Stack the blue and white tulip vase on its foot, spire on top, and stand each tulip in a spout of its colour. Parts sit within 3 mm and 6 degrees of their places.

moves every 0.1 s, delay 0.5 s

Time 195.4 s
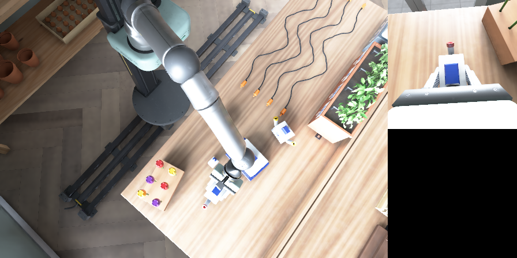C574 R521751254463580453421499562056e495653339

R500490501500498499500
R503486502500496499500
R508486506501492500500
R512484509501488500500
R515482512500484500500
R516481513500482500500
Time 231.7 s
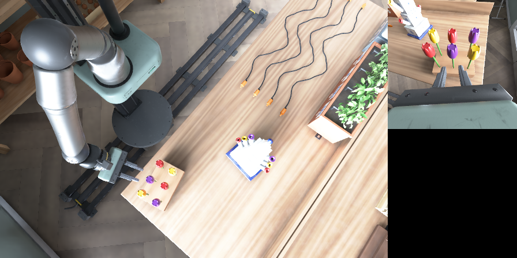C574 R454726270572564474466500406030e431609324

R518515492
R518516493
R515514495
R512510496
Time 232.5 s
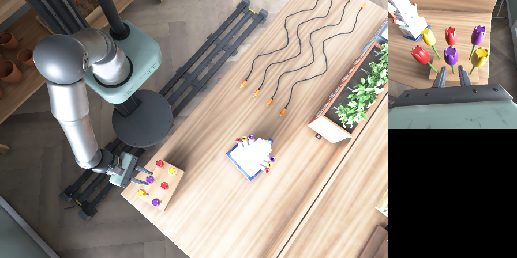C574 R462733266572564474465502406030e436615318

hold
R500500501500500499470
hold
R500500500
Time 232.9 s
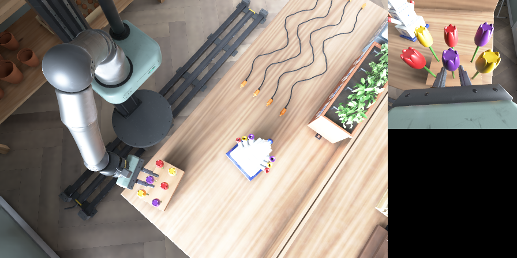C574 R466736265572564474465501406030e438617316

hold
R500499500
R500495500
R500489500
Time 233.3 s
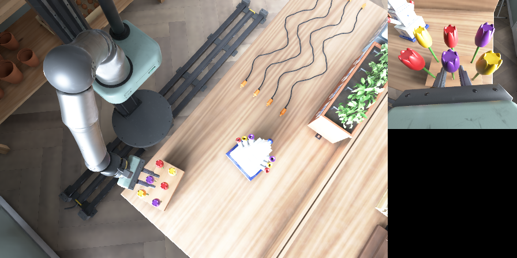C574 R466737265573563474465502406005e438617316

R500481500
R500474500
R500469501
R500465501
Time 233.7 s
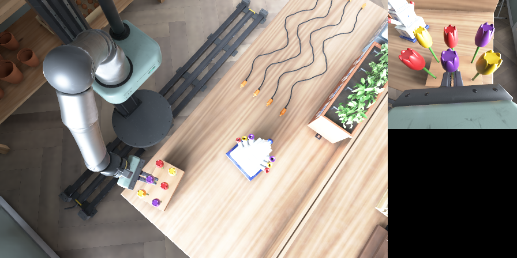C574 R466735265573563474465502406005e437616316

R500458502499499500500
R501452503497497499500
R505450506495495498500
R510451510494494498500
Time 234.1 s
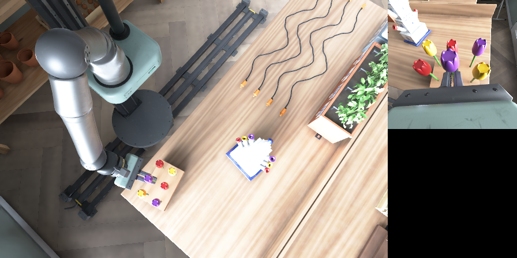C574 R466723265573563474465502406005e435609325

R519458514493492497500
R528466517492491497500
R537475519492492497500
R544482522493493496500
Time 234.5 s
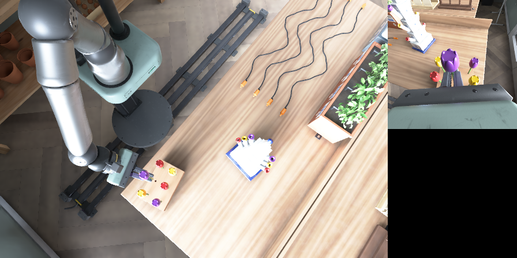C574 R468702267575561474470497405005e430600341

R546487521495494497500
R546490521496495497500
R547491522496496497500
R547491521496496498500
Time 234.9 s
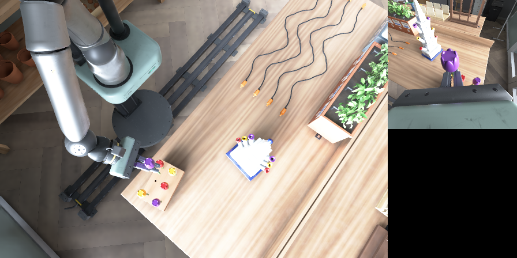C574 R482688275581554477481486403005e427595355

R546490521497496498500
R546490521498497498500
R546490522498498498500
R546489522498498498500
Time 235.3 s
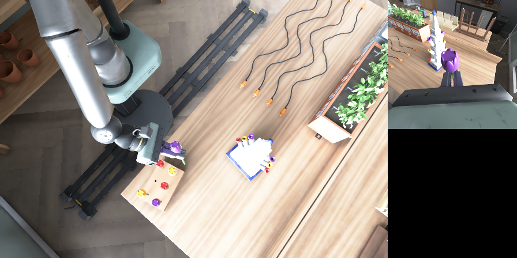C574 R500684283584550479487481403005e428594360

R545488522498497498500
R544488522498498498500
R538489520499499498500
R531491517499498498500
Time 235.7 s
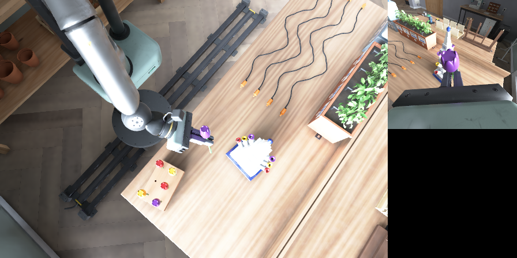C574 R524679294587547482491477403005e431594362

R521494511
R513497506
R506499503
hold
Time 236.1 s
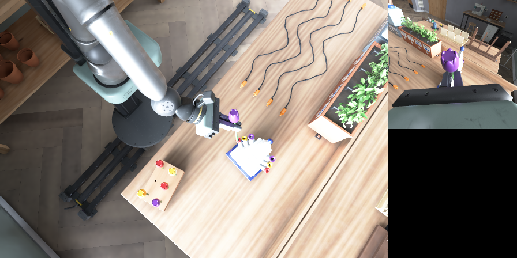C574 R542674303588544483494475403005e436594362

hold
hold
R500504498
R501507497499500499500
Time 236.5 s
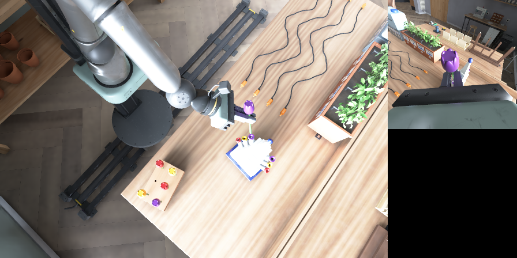C574 R547673306589543484494475403005e438595362

R502510496
R502511497
R502511497
R502512496
R502513496
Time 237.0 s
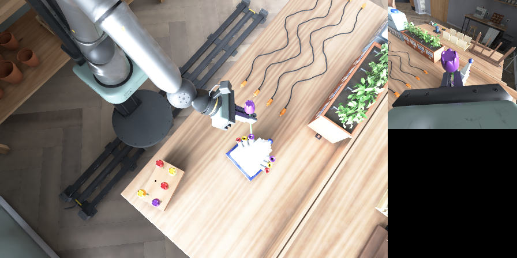C574 R547674305589543483494474403005e439595361

R503513496
R503513496
R503513496
R503511497
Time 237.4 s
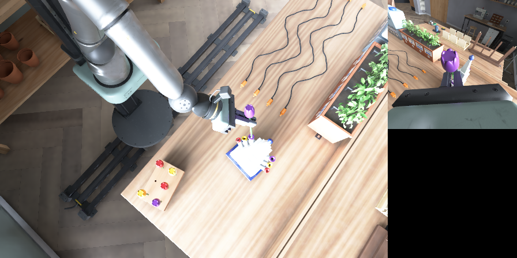C574 R548679303589542483494474404005e442597358

R502508498
R501504499
hold
hold
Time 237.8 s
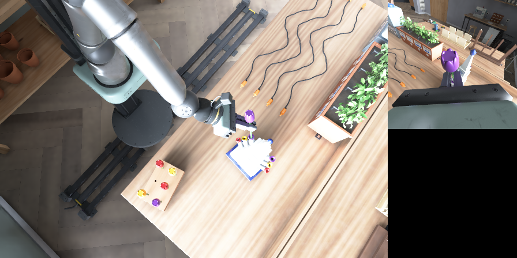C574 R550685302589542483494474404005e447599355

R500500500500500499519
hold
hold
hold
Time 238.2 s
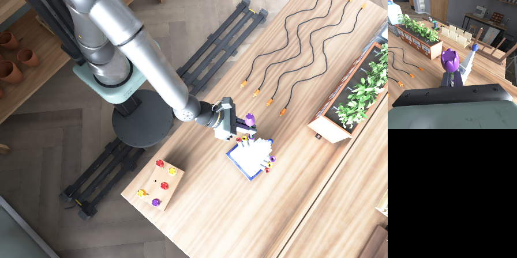C574 R550687301589542483494474404005e448600353

R497499500
R493497501
R487494502
R482493503
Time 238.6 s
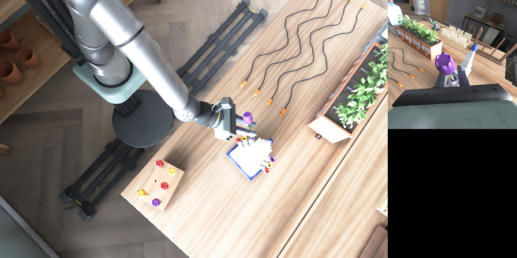C574 R550687301589542483494474404024e448600353

R478495501501500501500
R475502496
R469508491501501502500
R460512488502501503500
R453512486503501503500
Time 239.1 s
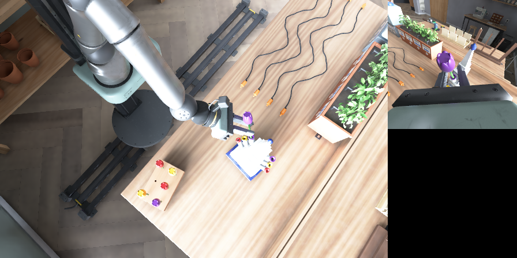C574 R546685302589542483494474404024e444598356

R451512484504501503500
R451512485504501503500
R450512486503501503500
R450513486503501503506
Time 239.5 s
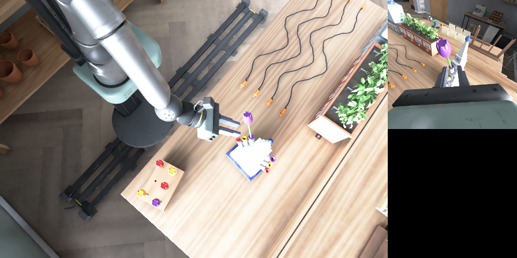C574 R531688299588545483494476403024e438596357

R450513486504502503500
R450515487504502503500
R451516488504502504500
R453519488505502504500
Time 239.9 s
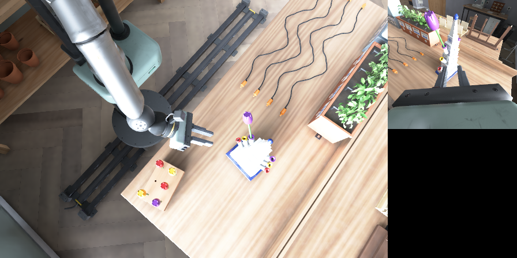C574 R508693292586549484493481402024e433595355

R453523489505503504500
R456529489505504504500e503510473
R462534492506504504500
R471538494506503504500
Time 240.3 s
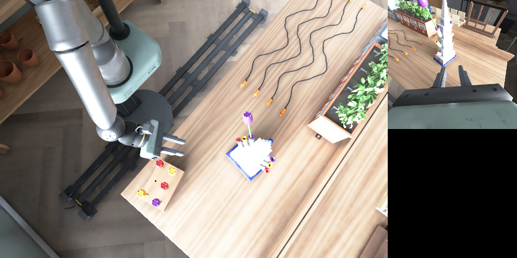C574 R485699287583554485491487401030e430596351

R480537496505503503500
R490531498504503503500
R498521499
R501511500501501501500
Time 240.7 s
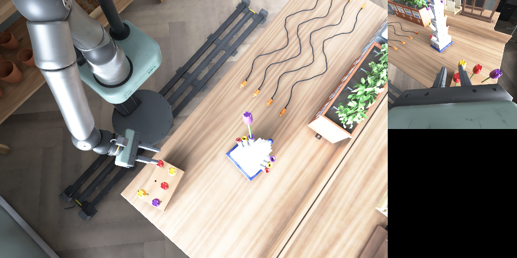C574 R468710283579559485487493401030e430601339

hold
hold
hold
R504502499499499501500
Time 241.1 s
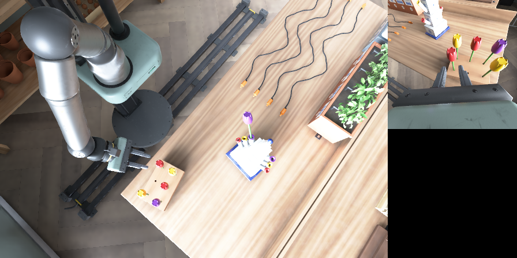C574 R460725281576564486483500402030e432607327

R509505499
R516511497499499501500
R520515496499498502500
R520516497
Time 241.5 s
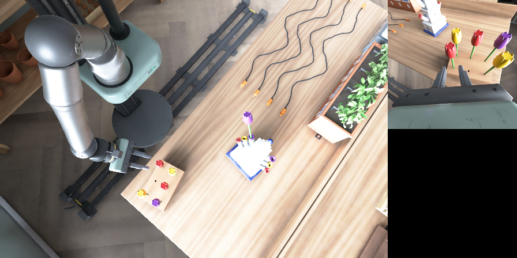C574 R461726281575564486482500402030e433608327

R517514498
R512511498
R509508498
R506505499
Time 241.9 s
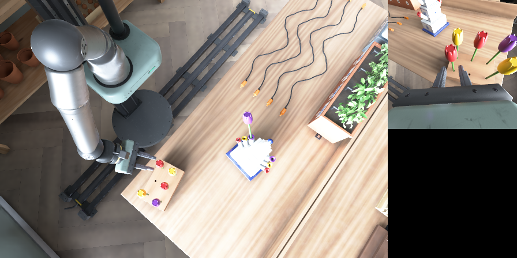C574 R468732280574566488485498401030e437610324

R504503499
R502502499
hold
hold
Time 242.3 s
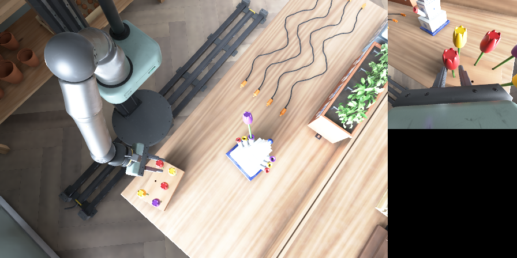C574 R473736279574566487485498401030e440614320

R500500500500500500470
hold
hold
hold
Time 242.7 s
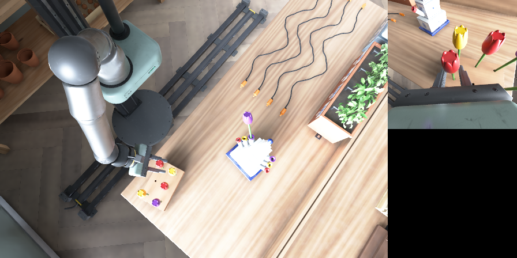C574 R474737279574566487485498401030e441615320

R500499500
R499494501
R499488501
R500480500
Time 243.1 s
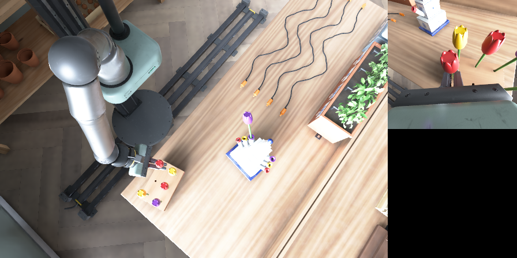C574 R474737279574566487485498401005e441615320

R501473500
R501474503499499500500
R502479506498498499500
R507483511495495498500
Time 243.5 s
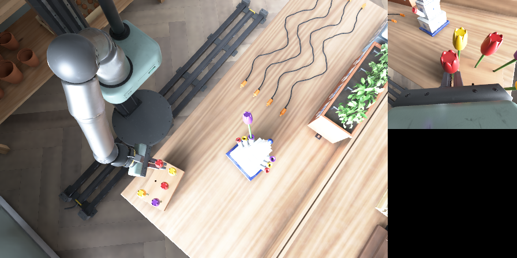C574 R474734279574566487485498401005e440613322

R513485517493492497500
R521486520490490496500
R528487520489488496500
R534489518488487496500
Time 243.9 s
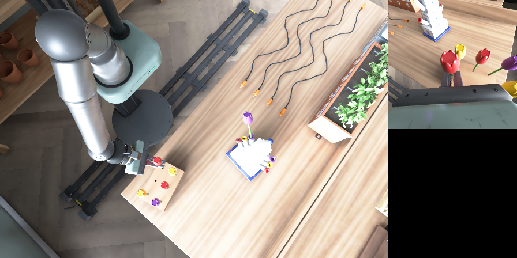C574 R475723281575565487487496401005e437606331

R537492517488487495500
R539494516488487495500
R539496516488488495500
R540497519488488495500
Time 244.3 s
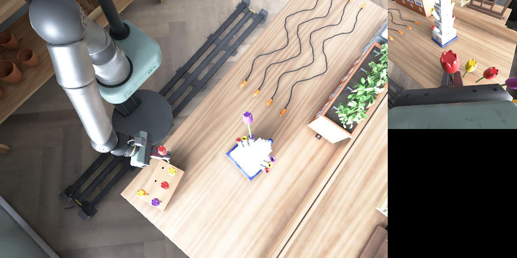C574 R483717288579560490500483402005e437602338

R540497521489488495500
R539497523489489495500
R538497524488489495500
R537498526488488495500
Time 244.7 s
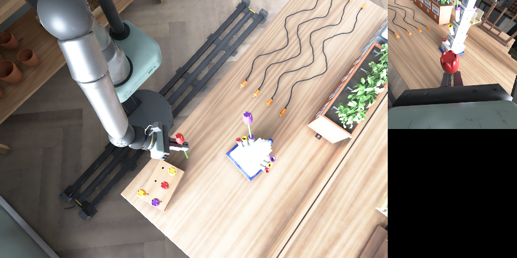C574 R503714297586552497520462410005e441603339

R536498528489489496500e519504507
R531498527490490496500e516503508
R525498524492492496500
R517499515494494497500
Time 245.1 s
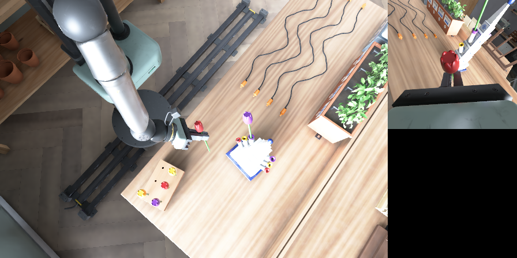C574 R518713306589546503530447421005e448605340

R510500509496496499500
R504501504
R501500501
hold
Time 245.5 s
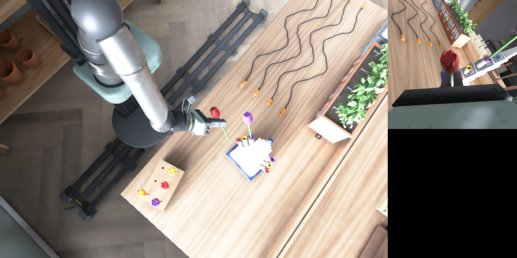C574 R533712317590541510538433435005e455606342

hold
R502504497
R504508495500501500500
R505509493
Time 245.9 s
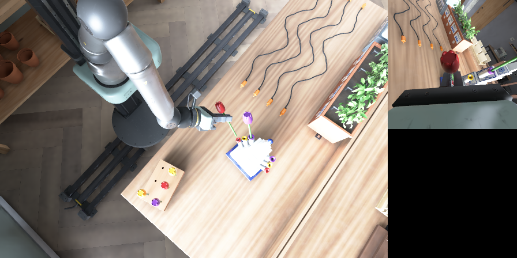C574 R535712320590541512539431439005e456607343

R506509493499501501500
R506510492
R507512491
R508512490
R507512491
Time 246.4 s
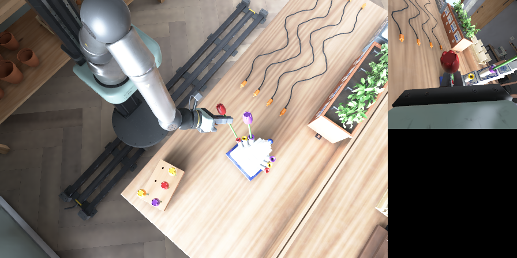C574 R537715318591541511539431439005e459609340

R506510493
R505508494
hold
R501501499
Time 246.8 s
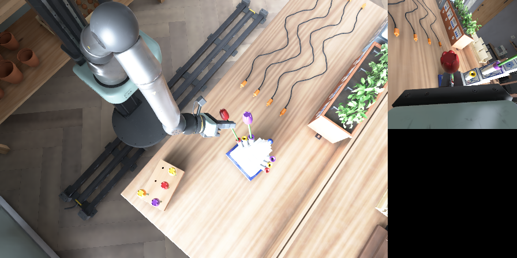C574 R540720314590542510539431439005e463613337

hold
R500500500
R500500500500500500519
hold
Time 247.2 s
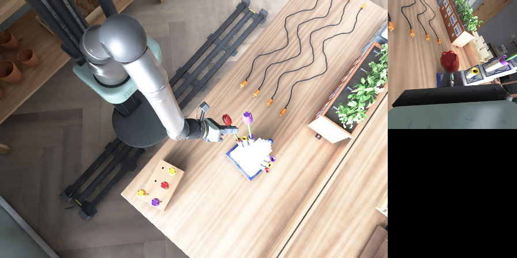C574 R542724311590542510539431439005e465616334

hold
hold
R499499500
R495498500
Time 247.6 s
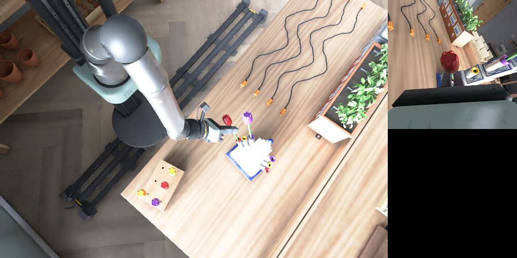C574 R542724311590542510539431439024e465616334

R490496499
R484492497
R479491496501501500500
R476491491503504500500
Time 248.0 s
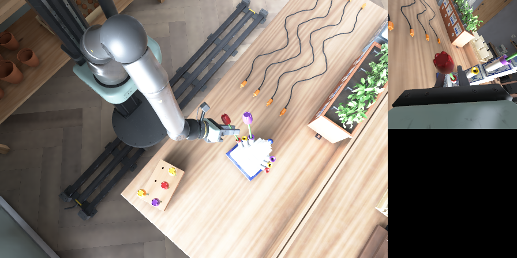C574 R542723311590542510539431439024e465616334

R473492485506507501500
R467491481508509501500
R462490477508511501500
R459490476509512502500
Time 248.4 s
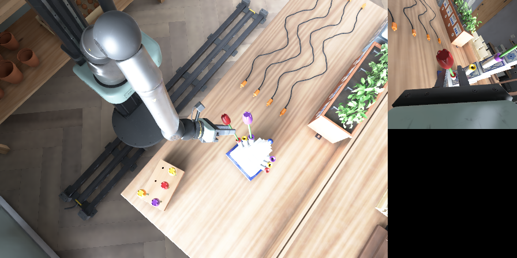C574 R535721310590542510538431439024e461613335

R458491476509513502500
R457491476509513502500
R457492476509512501500
R457493476509512501500
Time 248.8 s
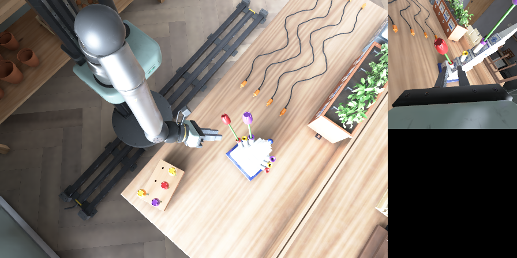C574 R518716301590543500528440425024e452609335

R456494477510512502506
R456494478509512502500
R456496478509512501500
R456499478509513501500
